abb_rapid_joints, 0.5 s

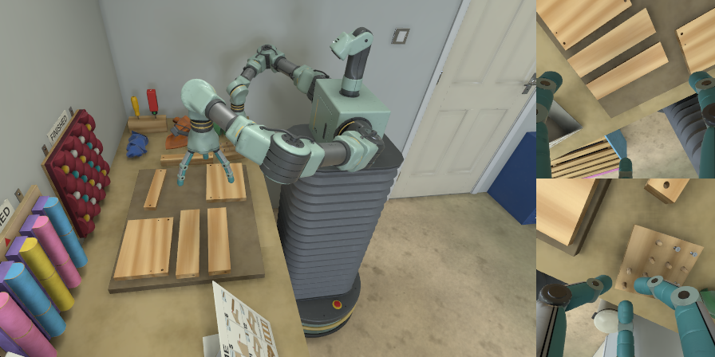R joints 105 65 -118 126 -120 88 -56, 380 -320 116, 0 1 -100, 1 -100 -1, 27, tips 0 -26 147, 17 10 147, -17 10 147. L joints 112 36 -94 90 -115 122 -77, 517 198 325, 0 0 -100, 0 -100 0, 142, tips 0 82 147, 71 -41 147, -71 -41 147. Torso joints 394. Base. Camera 484 946 900, -16 -76 -63, -99 16 6
T_ROB_R: MoveAbsJ [104.5,65.2,-117.8,126.1,-119.8,88.4,-56.2], vmax, fine, tool0;
T_ROB_R: g_MoveTo 27.1;
T_ROB_R: Set_thumb [0.0,-25.7,147.0];
T_ROB_R: Set_index [16.9,9.9,147.0];
T_ROB_R: Set_middle [-16.8,9.7,147.1];
T_ROB_L: MoveAbsJ [111.6,35.9,-93.8,90.3,-114.8,122.4,-77.1], vmax, fine, tool0;
T_ROB_L: g_MoveTo 142.1;
T_ROB_L: Set_thumb [0.0,82.0,146.6];
T_ROB_L: Set_index [71.1,-41.0,146.5];
T_ROB_L: Set_middle [-71.1,-41.0,146.5];
Set_torso [394.4];
Set_base [0.0,0.0,0.0];

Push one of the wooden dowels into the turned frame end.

T_ROB_R: MoveAbsJ [100.2,66.2,-119.0,124.9,-122.8,84.6,-55.7], vmax, fine, tool0;
T_ROB_R: g_MoveTo 1.1;
T_ROB_R: Set_thumb [0.0,-10.4,142.0];
T_ROB_R: Set_index [2.1,1.3,139.8];
T_ROB_R: Set_middle [-1.5,1.2,139.8];
Set_base [0.1,-0.1,0.0];
